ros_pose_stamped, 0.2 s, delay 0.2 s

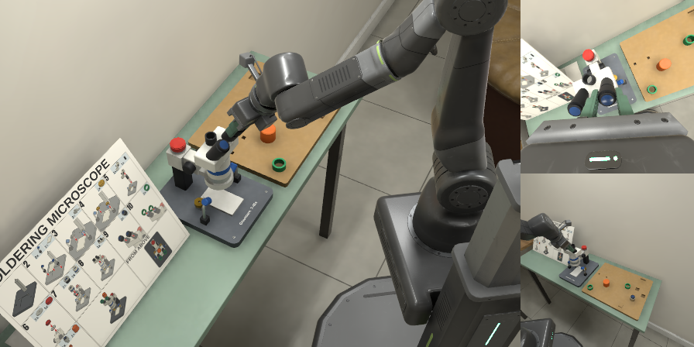R 260 437 252, 30 40 -86, 58 -80 -17, 31. Base. Camera -688 505 1236, 63 -8 -77, -13 -99 -1
pose: {position: {x: 0.2603, y: 0.4373, z: 0.2521}, orientation: {x: -0.925, y: -0.277, z: -0.208, w: 0.156}}
gripper: {position: 0.0306}
base: {forward: 0.0000, left: 0.0000, turn_left: 0.000}

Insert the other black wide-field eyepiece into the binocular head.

pose: {position: {x: 0.2620, y: 0.4399, z: 0.2470}, orientation: {x: -0.925, y: -0.277, z: -0.208, w: 0.156}}
gripper: {position: 0.0456}
base: {forward: -0.0001, left: 0.0000, turn_left: 0.000}
